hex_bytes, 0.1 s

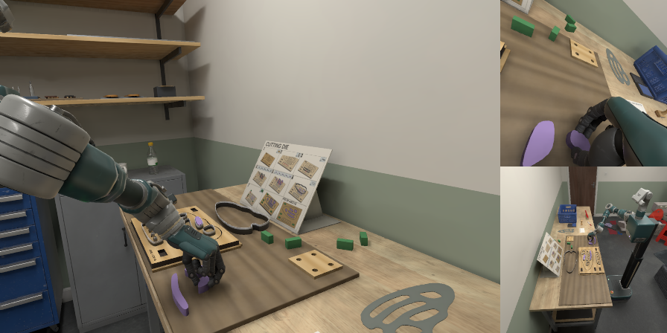R -125 384 643, 0 100 -1, 100 0 -3, 18, tips 15 29 124, 23 62 125, 6 62 125, -10 40 63, -21 39 57. Base. Camera 416, -1 19 98, 100 5 0

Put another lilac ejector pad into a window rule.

80480079E800800800F6F8008008007FF7EC8057F77EE8078017FF7F3800800800800800800
